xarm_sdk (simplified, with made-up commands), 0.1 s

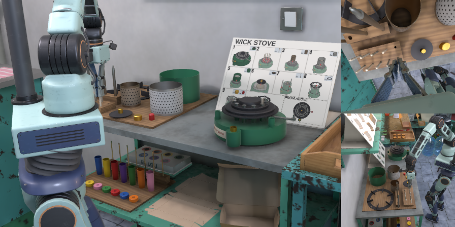R 179 522 953, -1 0 -100, 61 -79 0, 6. Base. Camera -43 -1182 1408, 27 91 -31, 95 -30 -5
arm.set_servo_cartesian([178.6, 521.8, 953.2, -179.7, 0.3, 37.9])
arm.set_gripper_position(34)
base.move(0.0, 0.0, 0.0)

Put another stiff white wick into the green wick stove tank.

arm.set_servo_cartesian([178.6, 521.8, 954.8, -179.7, 0.2, 37.9])
arm.set_gripper_position(0)
base.move(-0.1, 0.0, 0.0)
